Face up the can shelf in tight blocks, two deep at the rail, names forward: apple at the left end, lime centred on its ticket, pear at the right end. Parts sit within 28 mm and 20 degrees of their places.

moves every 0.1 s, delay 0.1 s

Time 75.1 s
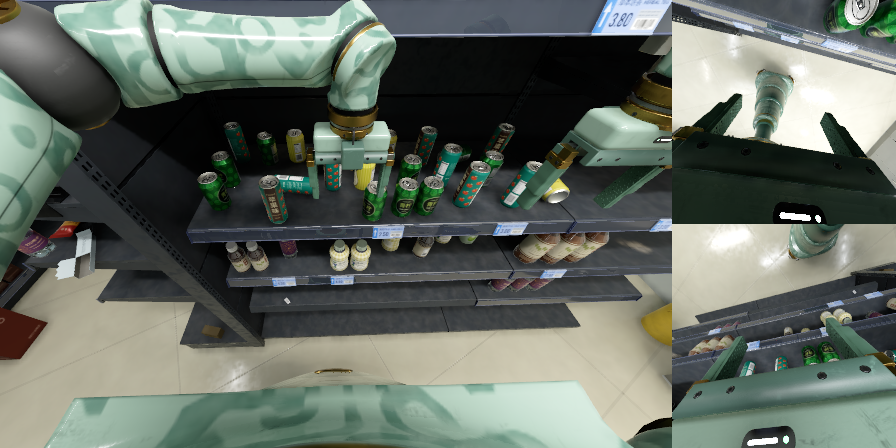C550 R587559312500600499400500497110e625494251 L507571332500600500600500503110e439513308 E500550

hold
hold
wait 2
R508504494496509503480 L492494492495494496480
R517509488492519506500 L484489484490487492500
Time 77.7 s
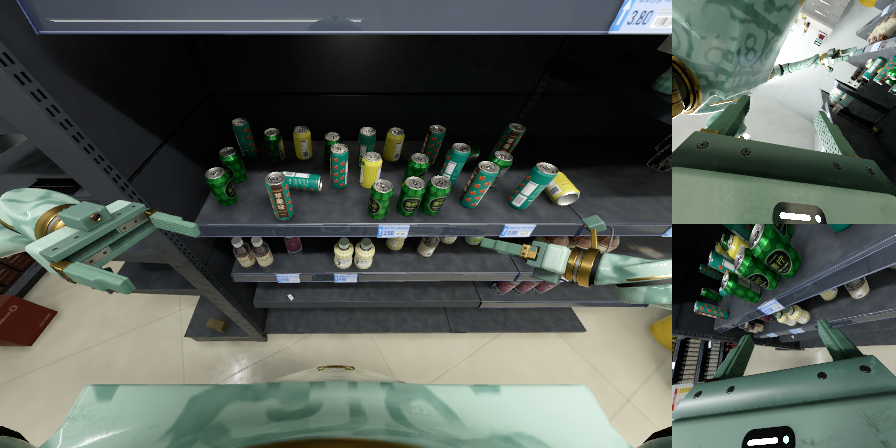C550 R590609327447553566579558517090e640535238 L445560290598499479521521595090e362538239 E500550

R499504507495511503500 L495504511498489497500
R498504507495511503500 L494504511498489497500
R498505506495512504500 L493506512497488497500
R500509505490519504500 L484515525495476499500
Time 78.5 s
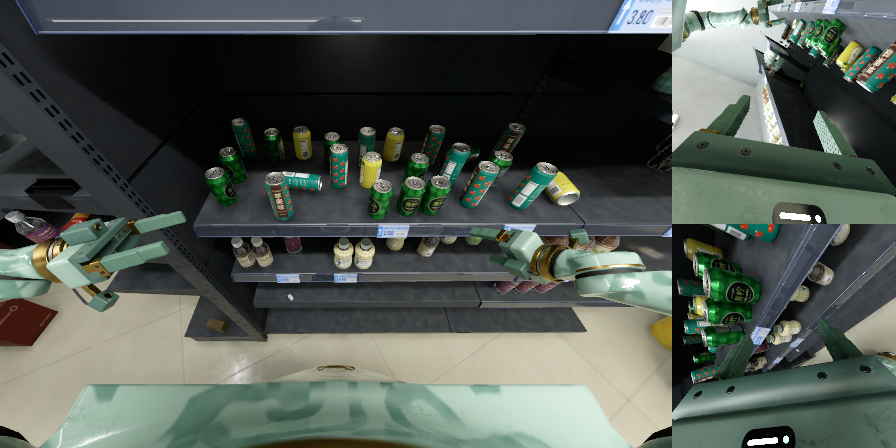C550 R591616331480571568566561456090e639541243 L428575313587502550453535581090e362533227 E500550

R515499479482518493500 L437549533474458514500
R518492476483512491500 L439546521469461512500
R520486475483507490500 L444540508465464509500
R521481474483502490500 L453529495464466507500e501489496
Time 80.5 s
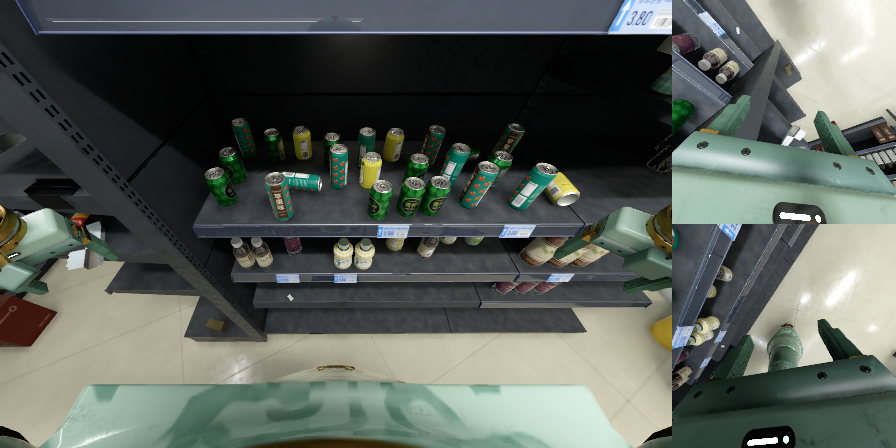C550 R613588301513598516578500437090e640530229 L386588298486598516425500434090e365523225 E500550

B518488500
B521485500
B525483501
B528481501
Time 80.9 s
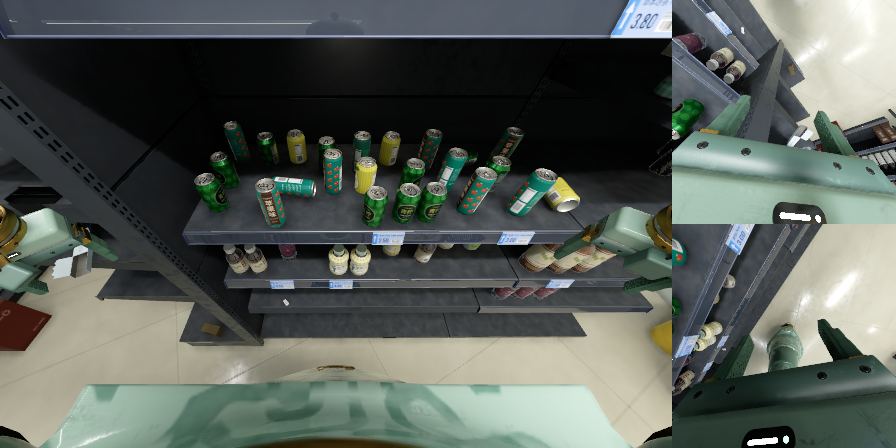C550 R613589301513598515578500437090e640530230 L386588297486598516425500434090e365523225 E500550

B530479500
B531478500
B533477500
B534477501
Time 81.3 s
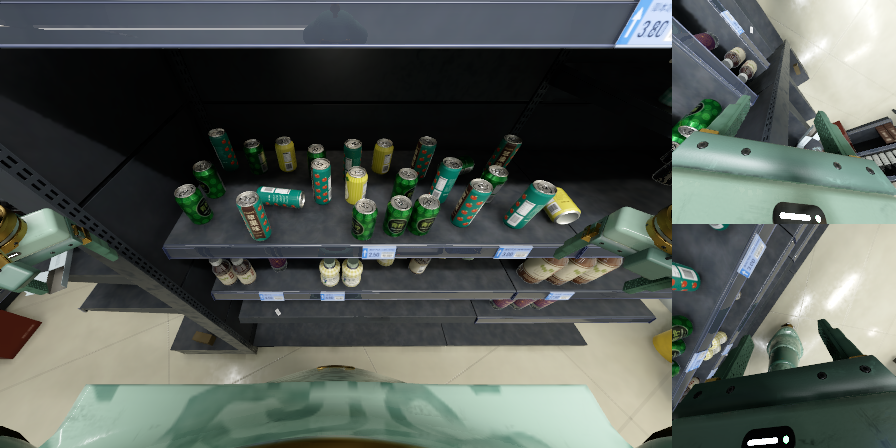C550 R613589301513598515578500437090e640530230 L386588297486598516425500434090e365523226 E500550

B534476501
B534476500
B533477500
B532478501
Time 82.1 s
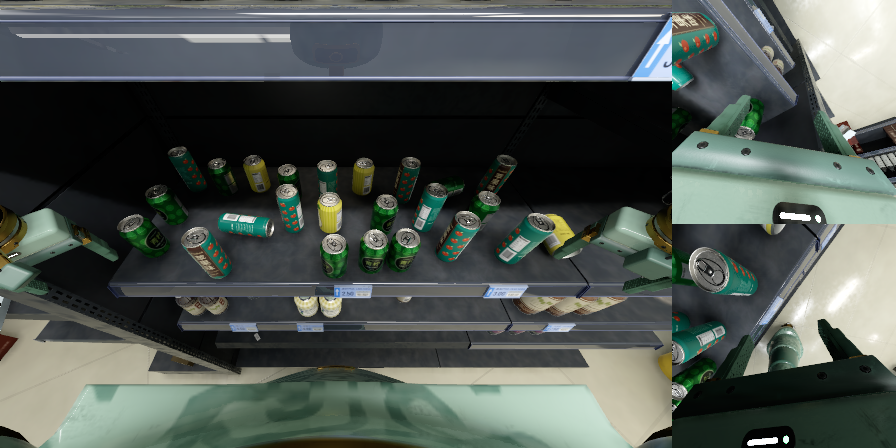C550 R613589301513598515578500437090e639530229 L386588297486598516425500434090e364523225 E500550

B518488500
L499500499 B514490500
B510493500
hold
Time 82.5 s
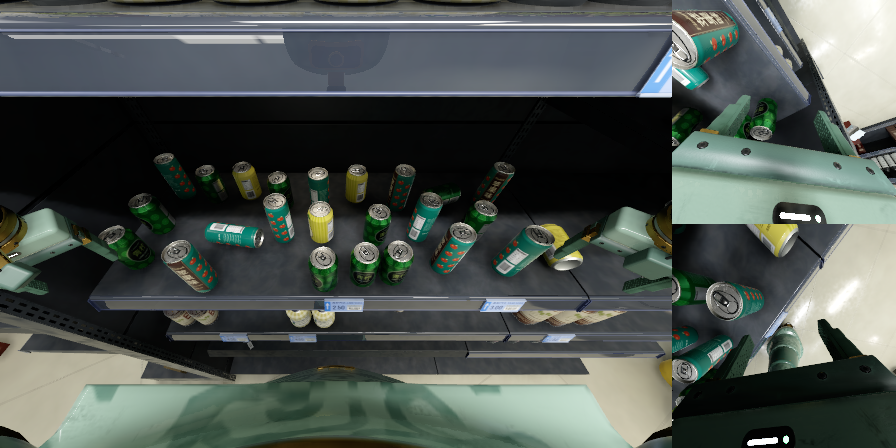C550 R613589301513598515578500437090e639530228 L386588297486598516425500434090e364523224 E500550

hold
hold
hold
hold
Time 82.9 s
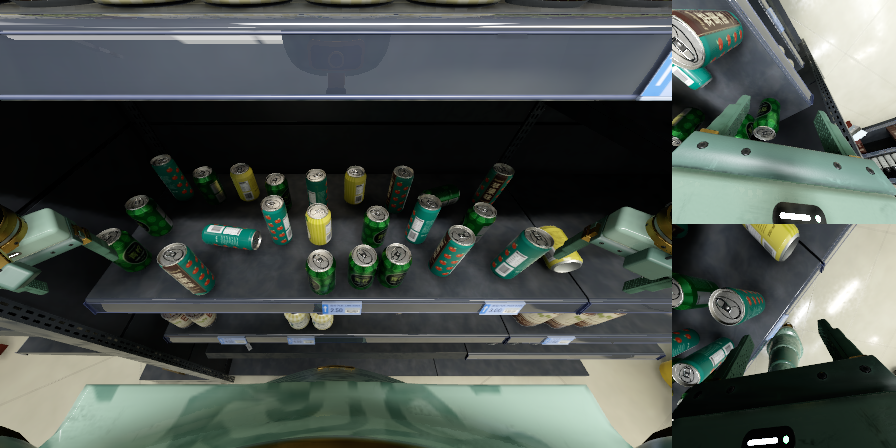C550 R613589301513598515578500437090e639530228 L386588298486598516425500434090e364523224 E500550

hold
hold
hold
hold
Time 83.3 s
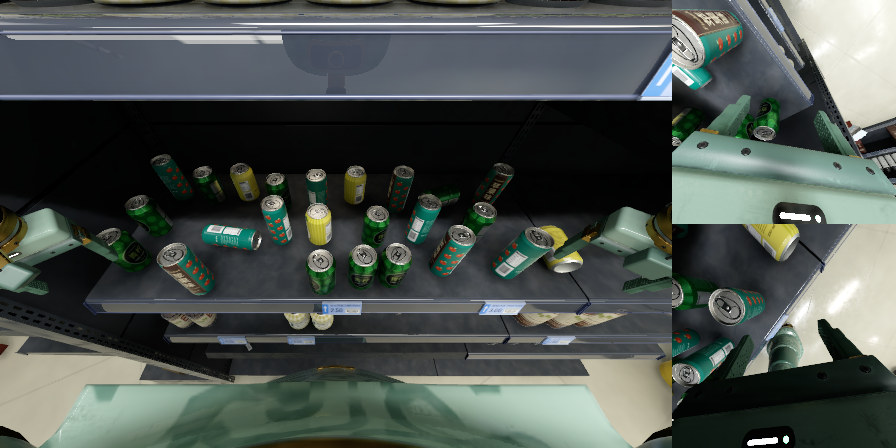C550 R613589301513598515578500437090e639530228 L386588297486598516425500434090e363523224 E500550

hold
hold
R485500502500502500500 L516500506498505499500
R467500504499505501500 L532500512496510497495
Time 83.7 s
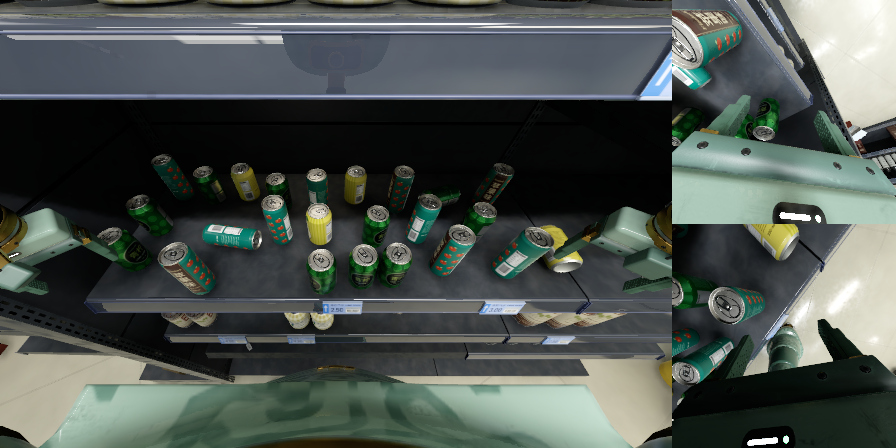C550 R612589301513598515577500436090e639531230 L387588298486598515424500435090e363525227 E500550

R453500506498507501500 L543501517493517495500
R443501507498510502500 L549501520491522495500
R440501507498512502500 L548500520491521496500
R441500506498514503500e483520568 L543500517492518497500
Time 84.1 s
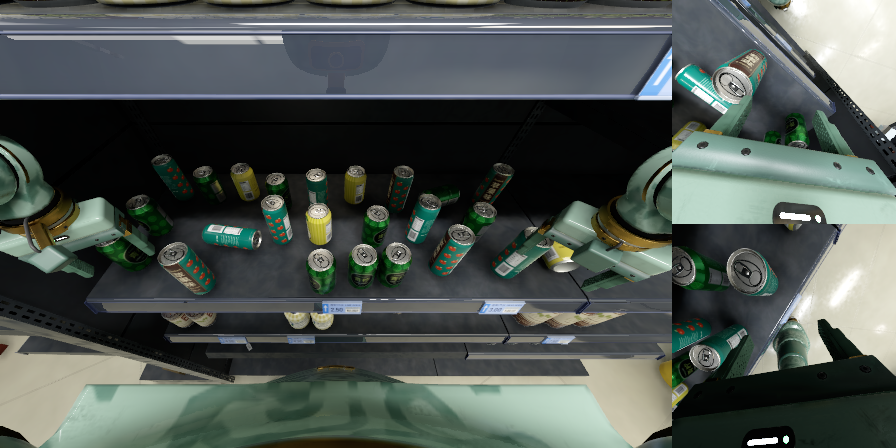C550 R590589303513598512569500427090e637540253 L407588305496600507409499458085e364544249 E500550

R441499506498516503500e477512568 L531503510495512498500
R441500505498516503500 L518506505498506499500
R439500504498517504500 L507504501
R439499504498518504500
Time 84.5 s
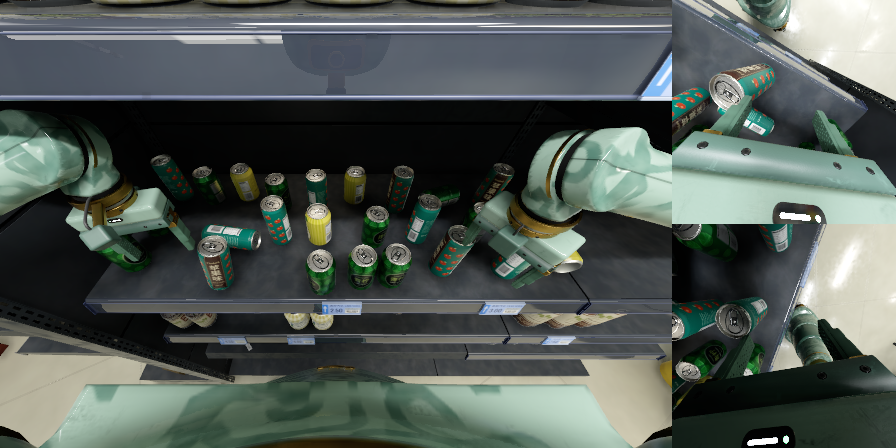C550 R564589305512599506550499414090e623543282 L418590310499600500404499473085e368550260 E500550

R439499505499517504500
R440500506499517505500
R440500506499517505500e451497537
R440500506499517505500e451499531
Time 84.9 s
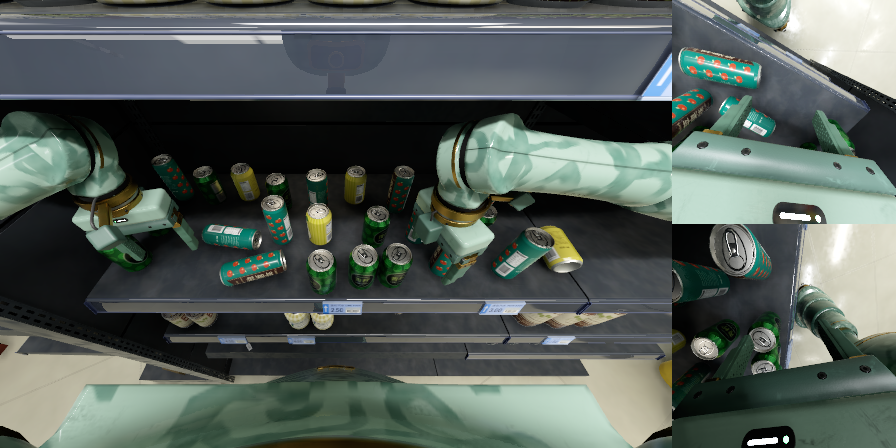C550 R534589308508600501523500403090e602540302 L418590310499600500404499473085e368550260 E500550

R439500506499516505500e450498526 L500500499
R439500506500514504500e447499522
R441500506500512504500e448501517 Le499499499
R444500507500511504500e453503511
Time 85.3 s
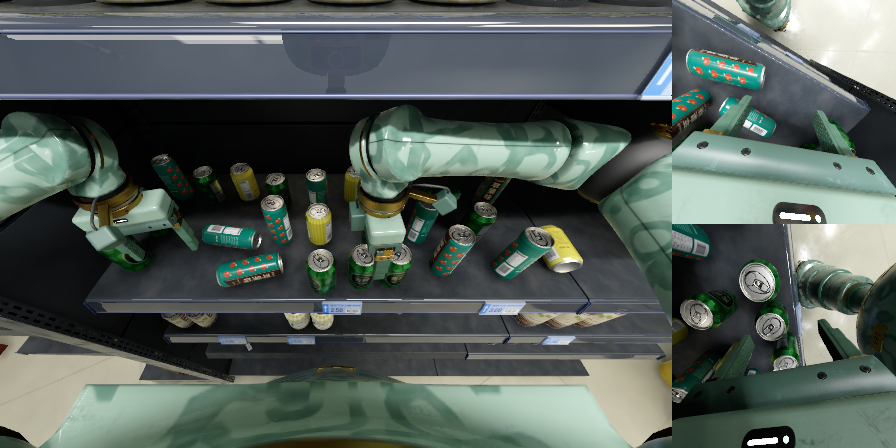C550 R511588310504600500504500400090e578538312 L418589310499600500404499473085e368549260 E500550

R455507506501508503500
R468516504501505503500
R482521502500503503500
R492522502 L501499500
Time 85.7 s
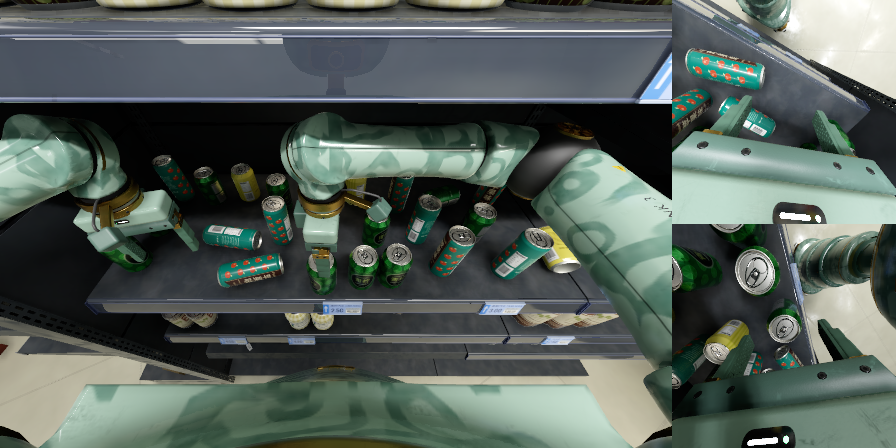C550 R493595311501600500494500400090e565544313 L418591310499600500404499473085e368550260 E500550

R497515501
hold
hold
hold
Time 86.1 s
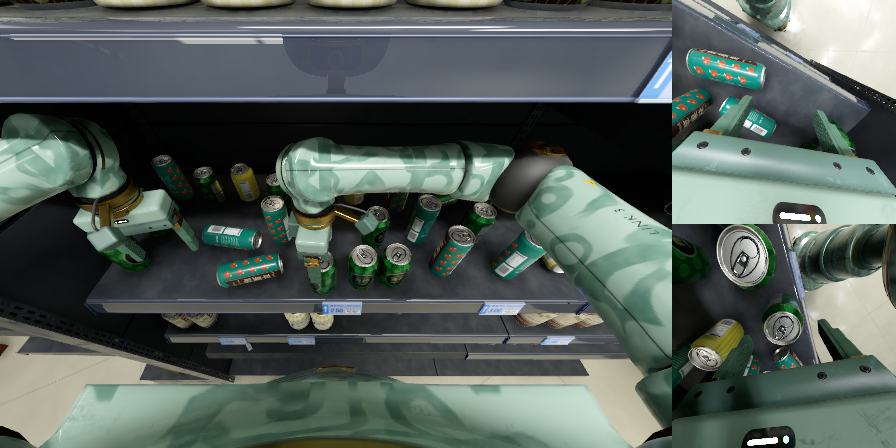C550 R492599312500600500494500400090e564547313 L418591310499600500404499473085e368550260 E500550

R508497501 L510500502502491500500
R518495502 L521500506504482501500
R533496503 L526499508505475503500
R547498505500500500503e545503492 L526499508506469504500
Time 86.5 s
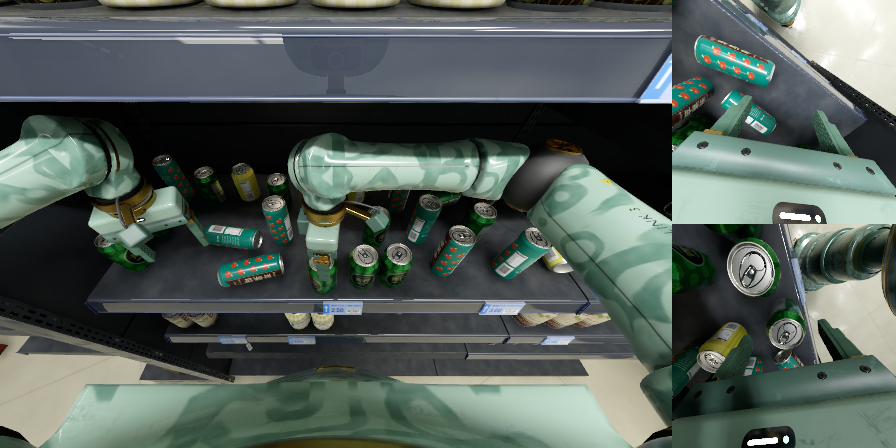C550 R500598313500600500493500400090e573546312 L425591312497600505413499450085e372551267 E500550

R555500505 L525499507506466504500
R557500505500500499500 L522499506506465505497
R554500505 L520499505505465506500
R547500504 L519499504504465507500
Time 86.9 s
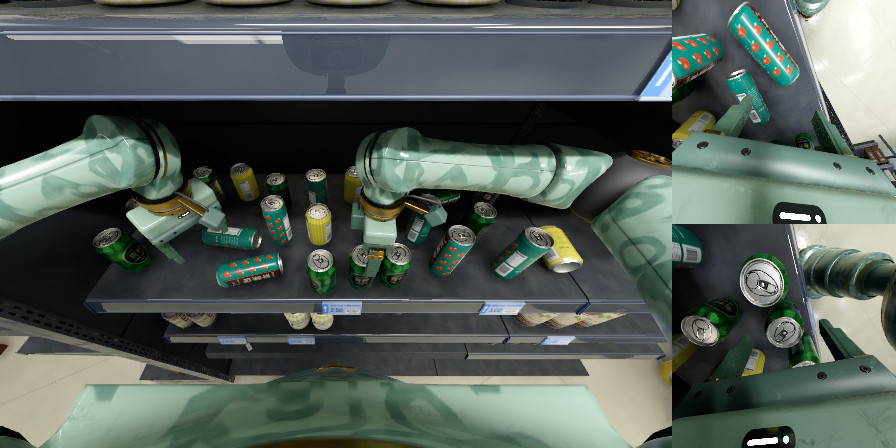C550 R523597315500600500494500400093e595546305 L435590316485598509450500413082e379547280 E500550

R534502503 L520499504503465507500
R521504502 L521499504502466507500
R509503501 L521499504501468507500
R502501500 L521501504500470506500e532484525
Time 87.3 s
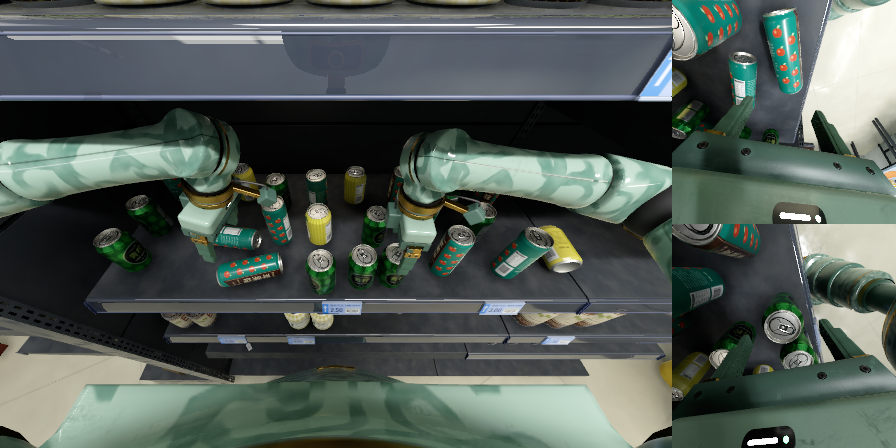C550 R533599317500600500494500400093e604547300 L444590318471596500499500400082e391537295 E500550

Re499504500 L519509503500477504500
L516518502500485503500
L510531501500492502500
L505541500500496500500
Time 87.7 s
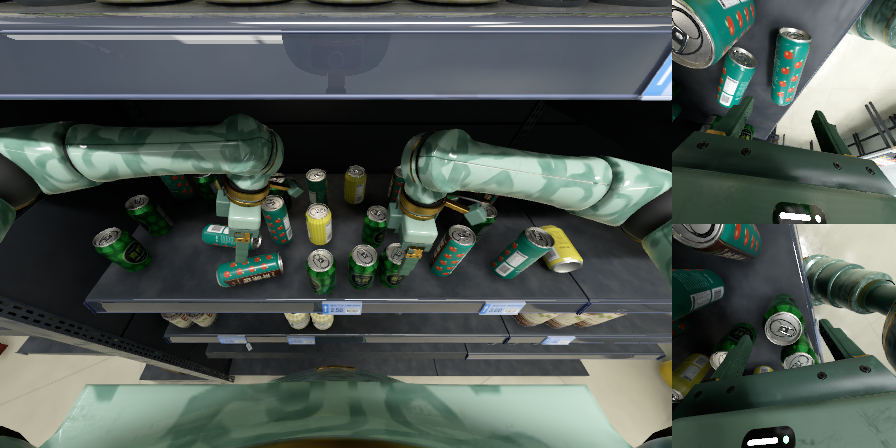C550 R534599316501600500494500400093e603548300 L451598319466594491525500403082e401539301 E500550

L502539500
L500529500
L500515499
L500504499
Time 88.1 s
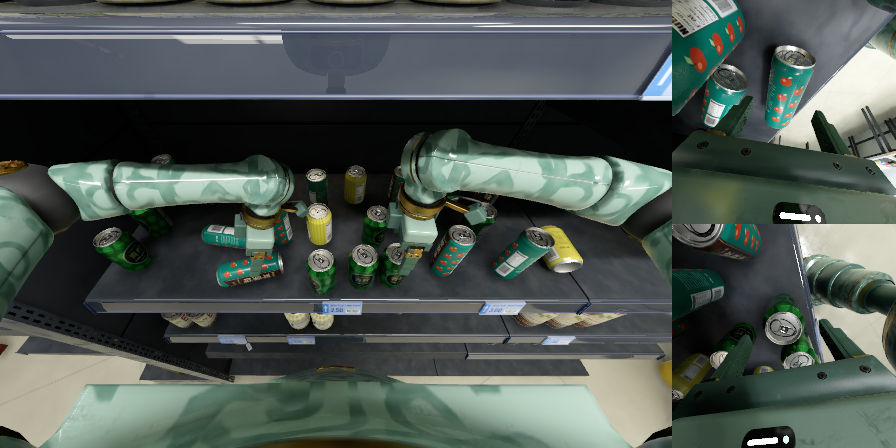C550 R534599316501600500494500400093e604548300 L452611319467594491527500404082e403549301 E500550

hold
hold
L499505500
R500502500 L499512500500499500500
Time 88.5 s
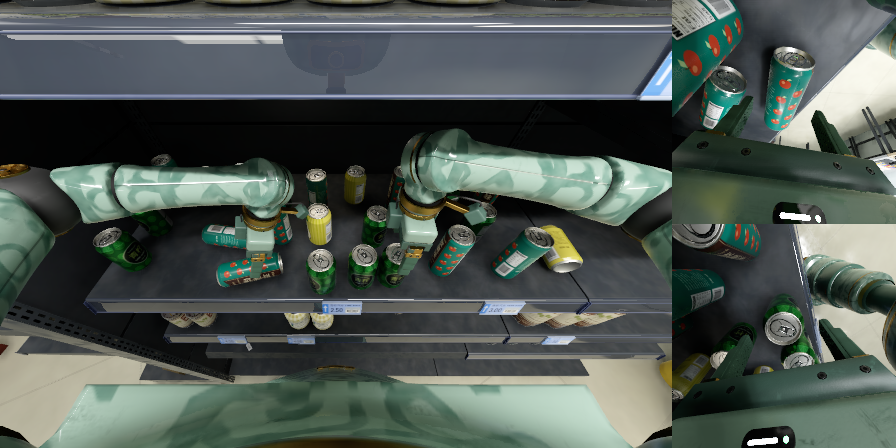C550 R534599317501600500494500400093e604548300 L452613319467594491527500404082e402549301 E500550

R500516500 L499520500e501519496
R500529500 L500525500
R500530499 L501523499
R500524499 L500518499
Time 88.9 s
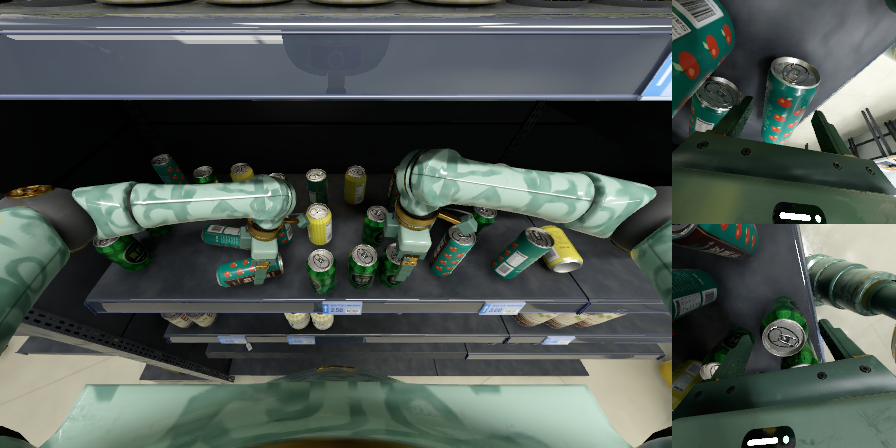C550 R534610316501600500494500400093e603555298 L451623319467594491527500404082e403557299 E500550

R500516500 L500512500
R500508500500500500460 L500508500501500500460
R500503499500500500460 L500504499501500500460
R500501499500500500460 L500501499500500500460
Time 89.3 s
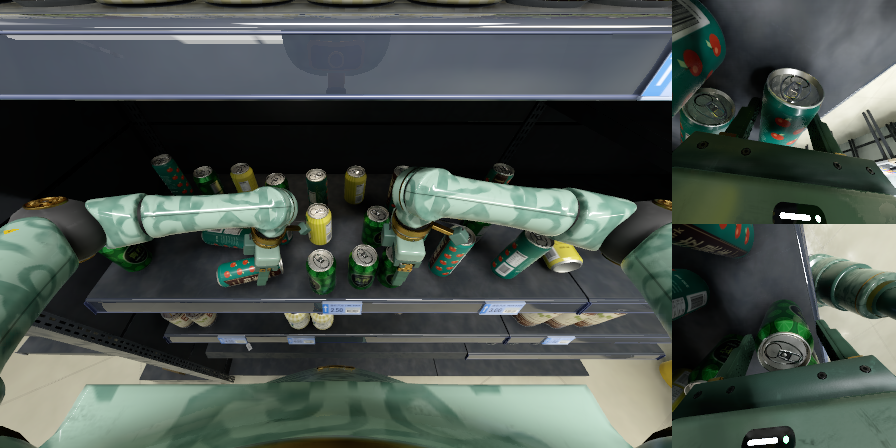C550 R534613317501600500494500400065e603558298 L451626319467594491527501404057e404560298 E500550

R500500499500500500490 L500500500500500500490
R500499499500500500490 L500498500500500499490
R502492498500502500490 L500488500501500498490
R505484497501504500500 L501477499502500494500
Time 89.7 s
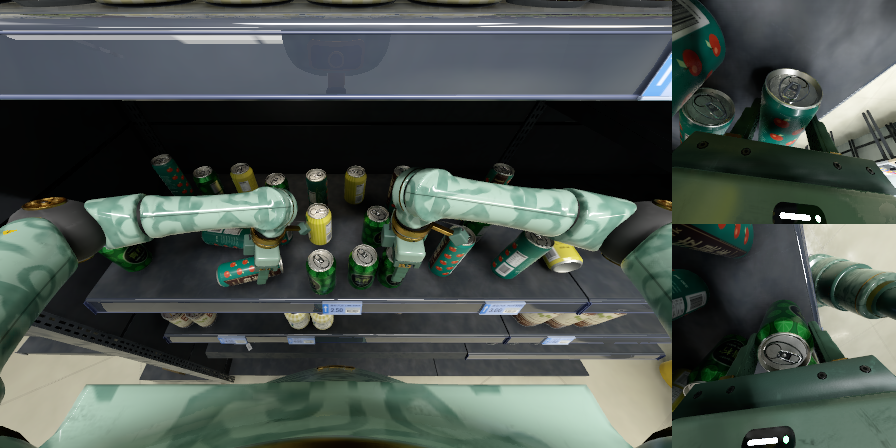C550 R534611316501600500491500400065e604557297 L452623319470595492527501404057e403559297 E500550

R510485495501508500500 L501474499503500486500
R512490493500511500500 L498475500506498477500
R510497493500510500500 L490477503508493472500
R506502495500506500500 L481478506510488471500
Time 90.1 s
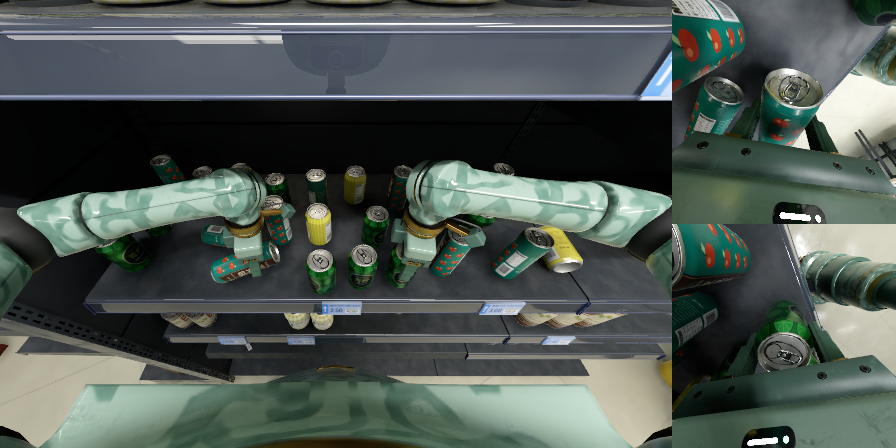C550 R538609314501600500479500402065e608553295 L450614320500600500532500405057e386558286 E500550

R503503497500503500500 L475480509512482473500
L471483511512476476500
L470485511513473480500
L469487510514471483500
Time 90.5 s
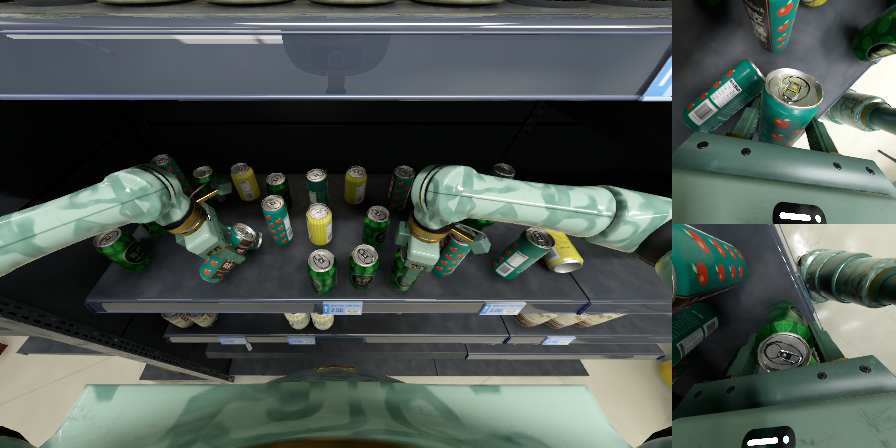C550 R540610314500600500476500403065e609554294 L438607325531592525561501421057e369554260 E500550

L469489509514470485500
L468491509515469488500
L468492508517469490500
L468493507518470491500
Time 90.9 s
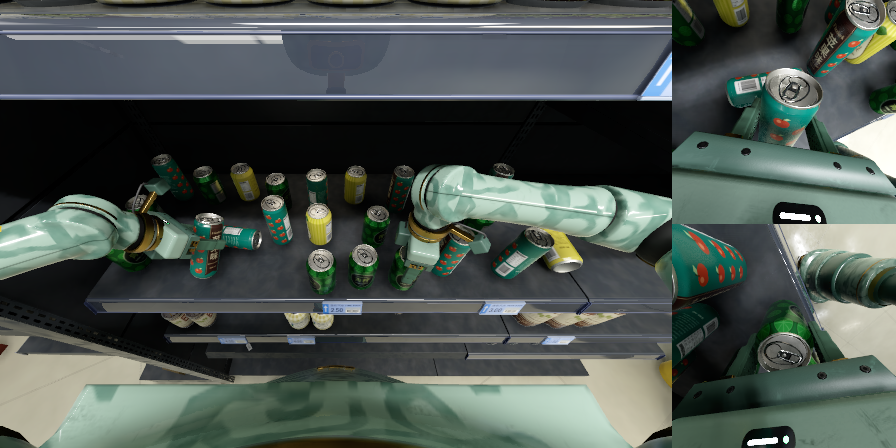C550 R539610314501600500476500403065e609554295 L422602329525572564593501463057e363543243 E500550

L468495506518472493500
L468496506518473495500
L467496508518476497500
L467496510519480499500
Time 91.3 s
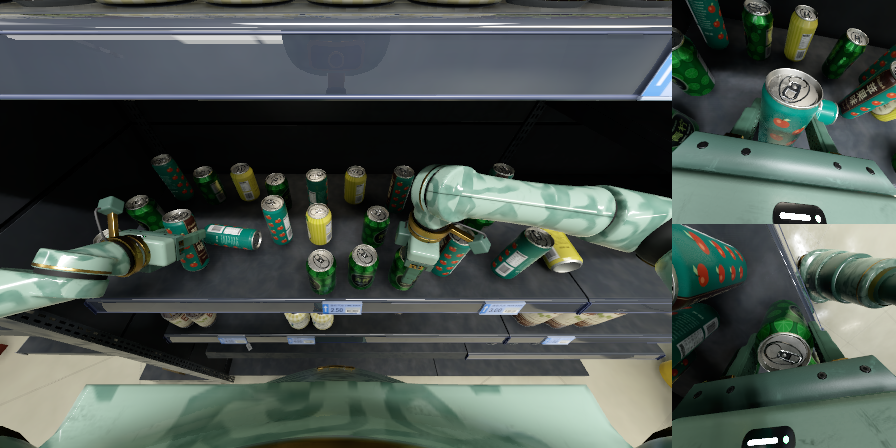C550 R539610314501600500476500403065e609554295 L410601332503553585600501496057e362541239 E500550

L469498516517487499500
L472499523514495500500
L476499530509499500500
L479499536
